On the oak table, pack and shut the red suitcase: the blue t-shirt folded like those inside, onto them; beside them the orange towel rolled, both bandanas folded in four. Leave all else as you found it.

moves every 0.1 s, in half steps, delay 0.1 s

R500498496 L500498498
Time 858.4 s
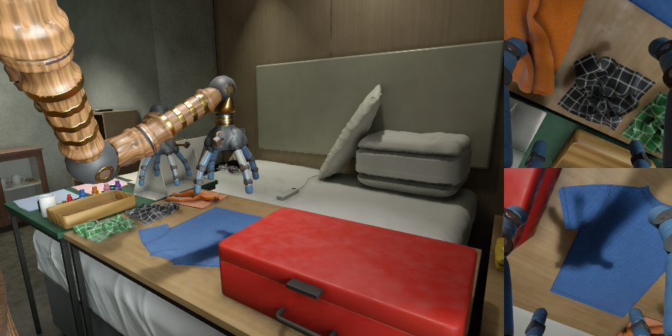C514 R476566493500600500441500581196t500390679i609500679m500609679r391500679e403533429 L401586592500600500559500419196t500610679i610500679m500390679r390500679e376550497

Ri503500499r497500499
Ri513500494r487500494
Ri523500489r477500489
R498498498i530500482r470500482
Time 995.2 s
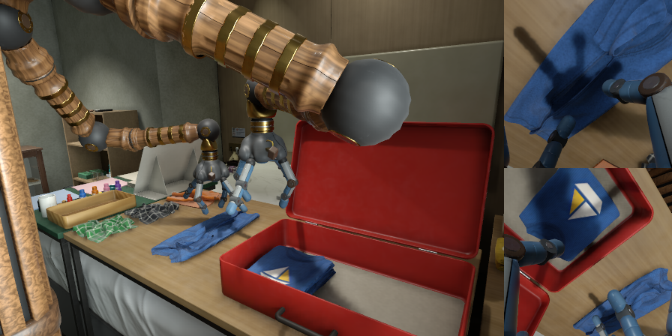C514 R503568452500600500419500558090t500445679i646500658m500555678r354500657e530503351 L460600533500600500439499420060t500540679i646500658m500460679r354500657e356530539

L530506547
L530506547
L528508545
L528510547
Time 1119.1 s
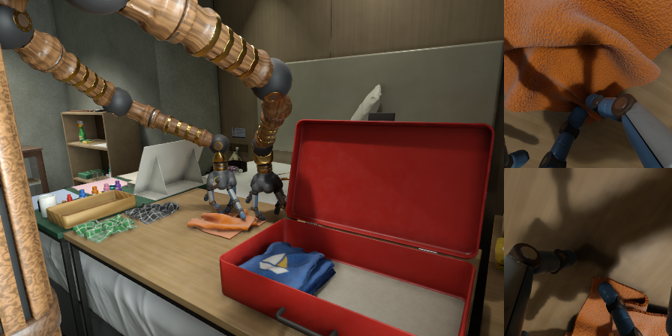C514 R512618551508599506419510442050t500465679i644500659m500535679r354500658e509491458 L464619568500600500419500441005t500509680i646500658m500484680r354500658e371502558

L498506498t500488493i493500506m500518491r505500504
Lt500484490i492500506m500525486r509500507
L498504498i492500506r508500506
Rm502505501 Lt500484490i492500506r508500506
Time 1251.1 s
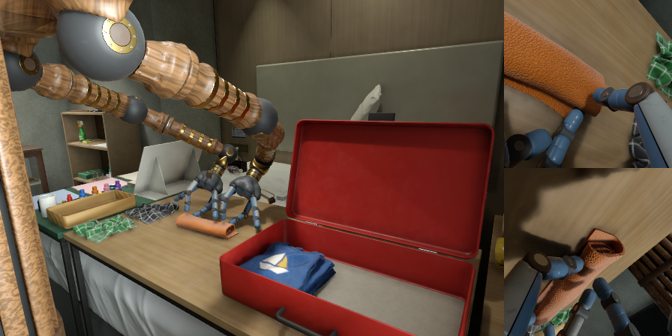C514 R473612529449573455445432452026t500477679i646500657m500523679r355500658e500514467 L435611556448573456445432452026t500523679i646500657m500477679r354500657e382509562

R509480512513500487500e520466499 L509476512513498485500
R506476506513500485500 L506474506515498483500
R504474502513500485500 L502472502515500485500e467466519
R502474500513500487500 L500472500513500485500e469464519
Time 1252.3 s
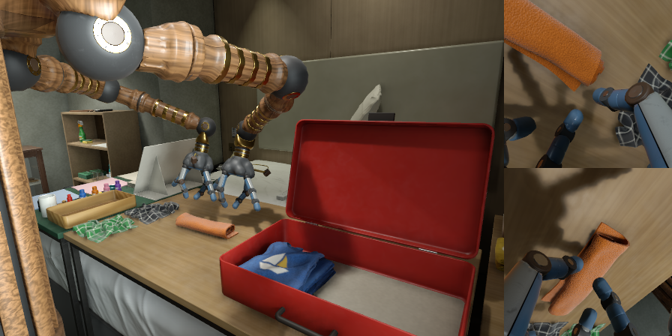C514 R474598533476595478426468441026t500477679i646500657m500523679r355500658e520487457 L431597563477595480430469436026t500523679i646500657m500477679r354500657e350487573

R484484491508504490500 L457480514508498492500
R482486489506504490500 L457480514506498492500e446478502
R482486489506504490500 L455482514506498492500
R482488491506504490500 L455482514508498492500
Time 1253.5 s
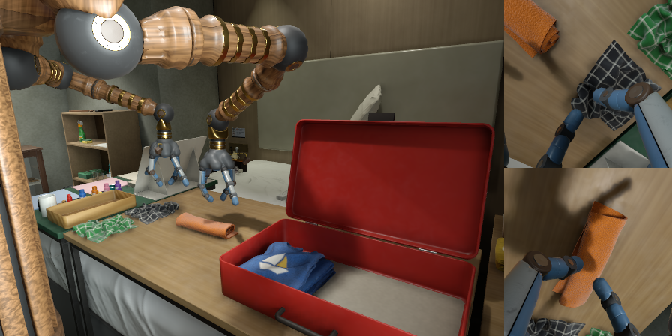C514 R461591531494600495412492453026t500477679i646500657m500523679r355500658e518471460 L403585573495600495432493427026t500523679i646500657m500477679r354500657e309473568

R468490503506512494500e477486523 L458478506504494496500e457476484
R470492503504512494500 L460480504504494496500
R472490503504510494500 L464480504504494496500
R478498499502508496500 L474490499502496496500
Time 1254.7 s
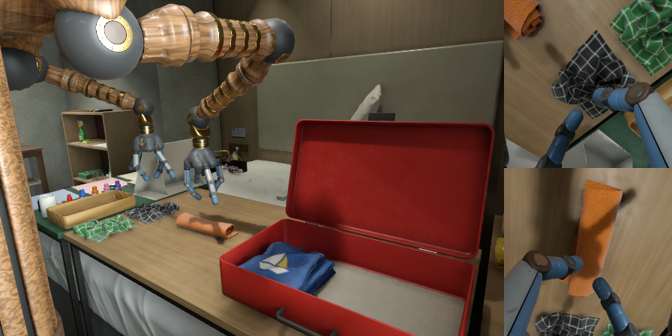C514 R451589533501600500406501465033t500474680i645500658m500526680r355500658e512467465 L390579575500600500438500422026t500523679i646500657m500477679r354500657e295467562

Rt500439506i472500518m500562506r528500518
Rt500440498i471500516m500570495r529500516
Rt500454492i479500510m500549492r520500510
Rt500474492
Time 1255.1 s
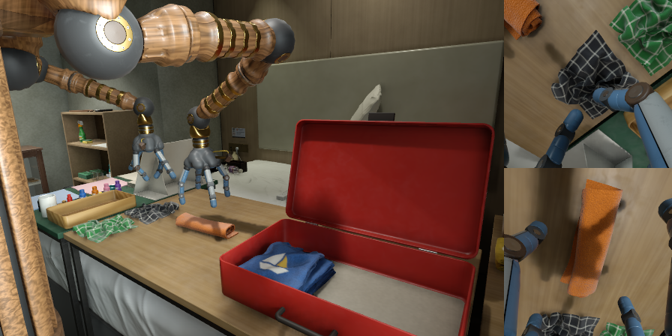C514 R451589533501600500406501465179t500401683i613500677m500600682r386500677e512467465 L390579575500600500438500422026t500523679i646500657m500477679r354500657e296467562

Rt500488496m500510497
hold
Rt500499500
Rt500508500i497500500m500498499r503500500
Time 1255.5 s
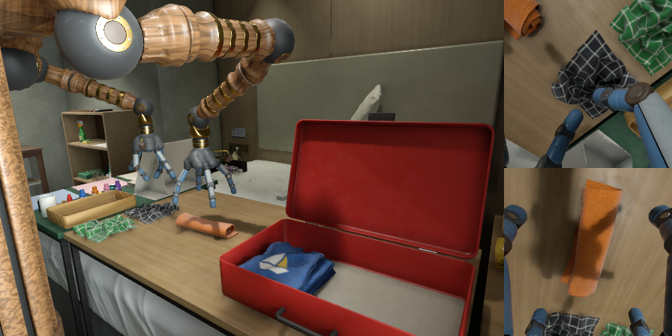C514 R451589533501600500406501465196t500389679i610500679m500610679r390500679e512467465 L390579575500600500438500422026t500523679i646500657m500477679r354500657e296467562

R498500498t500513500i491500500m500492499r509500500
R496504498500502500500t500511500i488500500m500489500r511500500
R496508496500504500500t500508500i489500500m500489500r511500500
R496512496500506500500t500505500i489500500m500488500r511500500
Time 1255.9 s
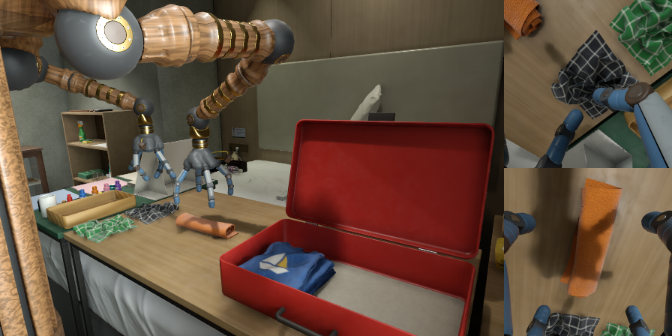C514 R451590533501600500406500466175t500404679i597500679m500598679r402500679e512468466 L390579575500600500438500422026t500523679i646500657m500477679r354500657e296467562

R494514496500508500500t500505500i489500500m500489500r510500500
R492516496500508500500t500505500i489500500m500489500r510500500
R494518496502508500500t500506500i489500500m500489500r511500500e492510508
R494518498502508500500t500507500i488500500m500489500r511500500
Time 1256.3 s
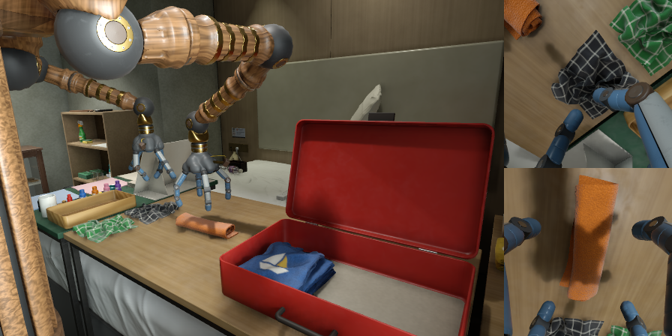C514 R449594532501600500404500472153t500411679i583500679m500584679r416500679e510470467 L390579575500600500438500422026t500523679i646500657m500477679r354500657e295468562

R494516498500508500500t500508500i488500500m500488500r511500500
R496516496500508500500t500508500i488500500m500488500r511500500
R496520496500506500500t500509500i495500500m500495500r510500500
R496520496500508502500t500509500i496500500m500495500r504500500
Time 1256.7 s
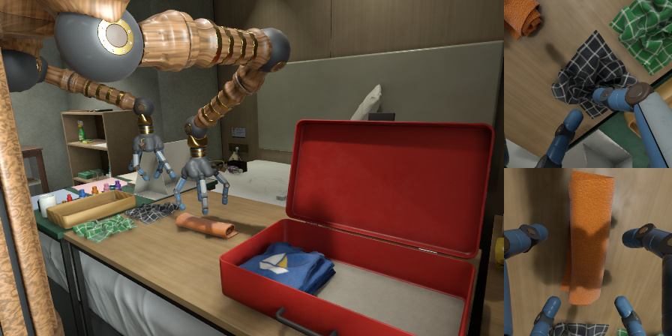C514 R448598532501600499403500477130t500422679i570500679m500571679r429500679e509473468 L390579575500600500438500422026t500523679i646500657m500477679r354500657e295468562

R498518496502508502500t500509500r503500500
R498516498502508500500t500499500m500498500r503500500
R498518498t500502499i492500499m500492499r508500499
R498518498500502500500t500502500i499500500m500499500r501500500e490514510
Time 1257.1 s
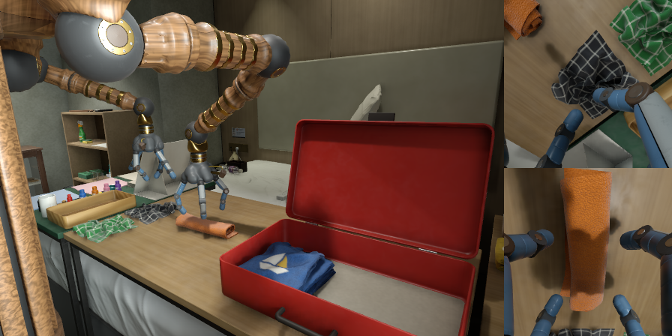C514 R448603532500600500402500483121t500427679i567500679m500567679r434500679e509477468 L390579575500600500438500422026t500523679i646500657m500477679r354500657e295468562

R500518498500502500500t500505500
R502518498r497500500
R500518496t500502500
R500518496
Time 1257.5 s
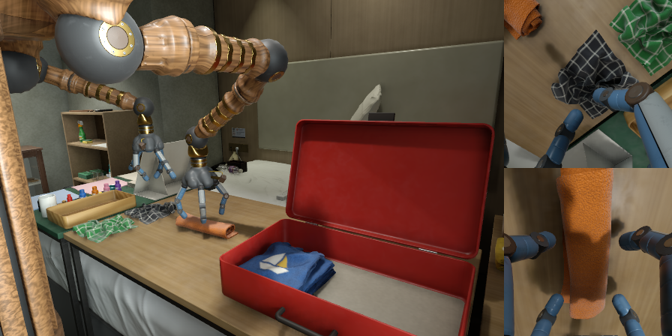C514 R448607532500600499401500484116t500432679i567500679m500567679r433500679e508479469 L390579575500600500438500422026t500523679i646500657m500477679r354500657e295468562

R500518496
R498518496
R498518498
R500518498
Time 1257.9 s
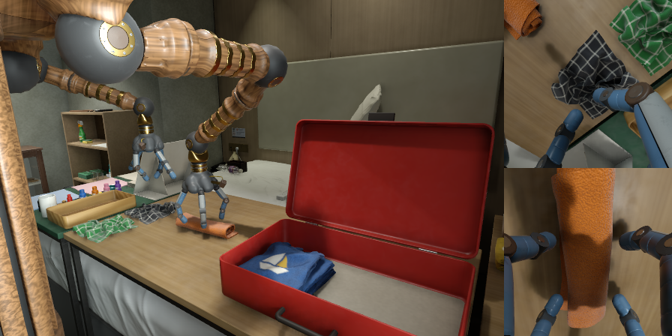C514 R448612532500600499401500483116t500432679i567500679m500567679r433500679e507483470 L390579575500600500438500422026t500523679i646500657m500477679r354500657e295468562

R500518498e492516504
R500518498e492512504
R502518498e492512506
R500518494
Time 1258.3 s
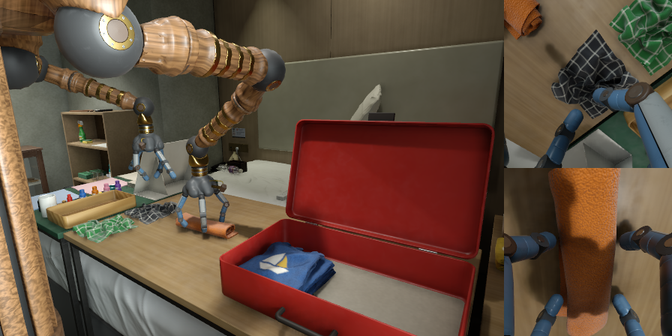C514 R448616532500600499401500483116t500432679i567500679m500567679r433500679e506485470 L390579575499600500438500422026t500523679i646500657m500477679r354500657e296468562

R500508496
R500504498
hold
hold
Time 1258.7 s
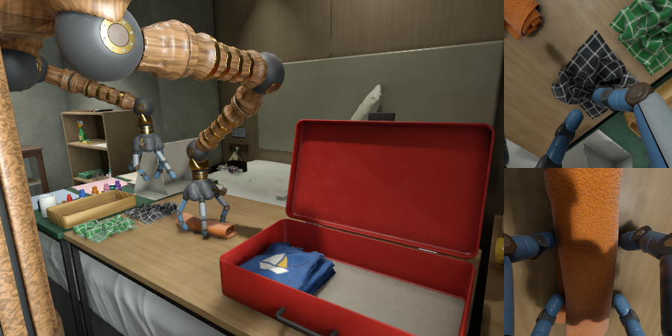C514 R448618532500600500401500483116t500432679i567500679m500567679r433500679e506486470 L390579575500600500438500422026t500523679i646500657m500477679r354500657e295468562

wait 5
Rt500506500i494500500m500494500r506500500
R500500498t500511500i489500500m500489500r511500500
Rt500512500i488500500m500488500r512500500
R500498498t500512500i488500500m500488500r512500500
Rt500513500i487500500m500487500r512500500
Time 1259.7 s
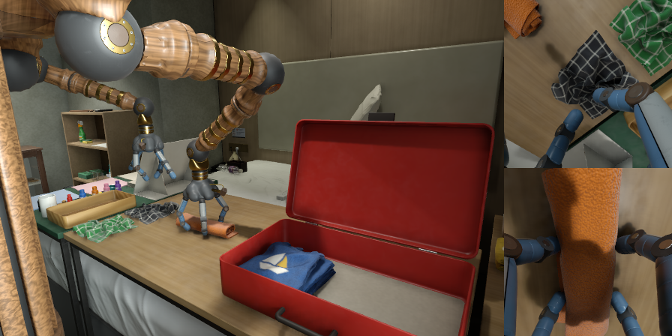C514 R448618532500600500401500483094t500444679i557500679m500557679r443500679e506486470 L390579575500600500438500422026t500523679i646500657m500477679r354500657e295468562

Rt500513500i487500500m500487500r512500500
Rt500513500i487500500m500487500r513500500
Rt500513500i487500500m500487500r513500500
Rt500513500i487500500m500487500r513500500
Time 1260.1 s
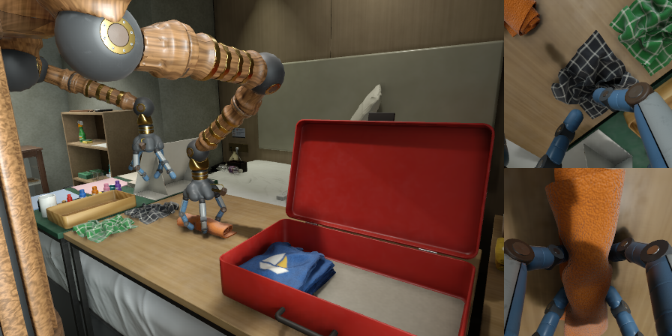C514 R448618532500600500401500483062t500460679i541500679m500542680r458500679e506486470 L390579575500600500438500422026t500523679i646500657m500477679r354500657e295468562

Rt500513499i486500499m500486499r514500499
Rt500507499i493500499m500492499r512500499
Rt500505499i492500499m500492498r507500499
Rt500502499i496500498m500495498r503501498
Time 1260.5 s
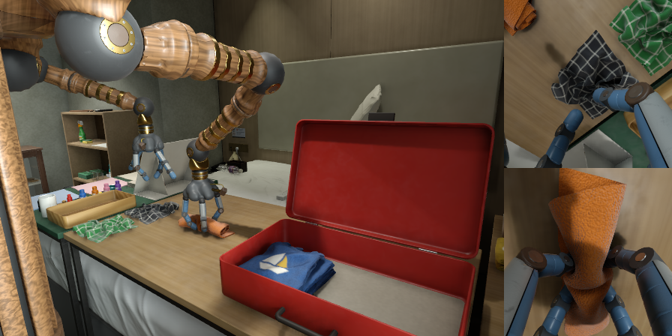C514 R448618532500600500401500483041t500472679i531500680m500532680r470499680e506486470 L390579575500600500438500422026t500523679i646500657m500477679r354500657e295468562

Rt500505498i491500496m500490496r507501496
Rt500508496i487500494m500486494r512501494
Rt500509496i486500494m500485494r513501495
hold
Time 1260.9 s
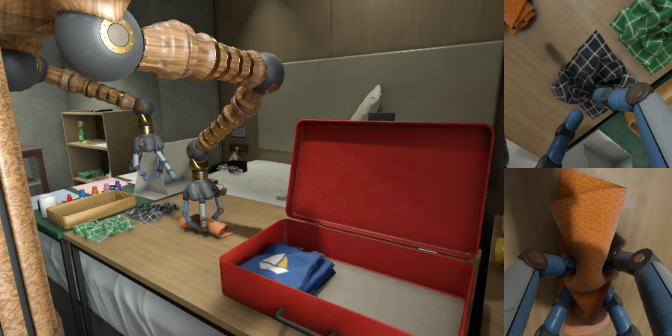C514 R448618532500600500401500483031t500475678i526501678m500526678r474499678e506486470 L390579575500600500438500422026t500523679i646500657m500477679r354500657e295468562

hold
hold
hold
hold
hold
hold
R500500498
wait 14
R500502496
hold
R500500498
hold
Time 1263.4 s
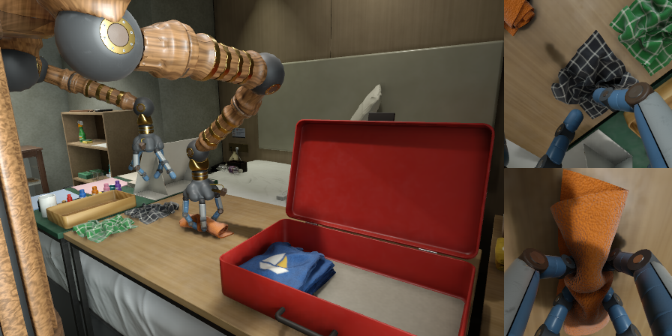C514 R448618532500600500401500483031t500476678i526501678m500526678r474499678e506486470 L390579575500600500438500422026t500523679i646500657m500477679r354500657e295468562

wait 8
R500494496
R500488496
R500478498
R500468498
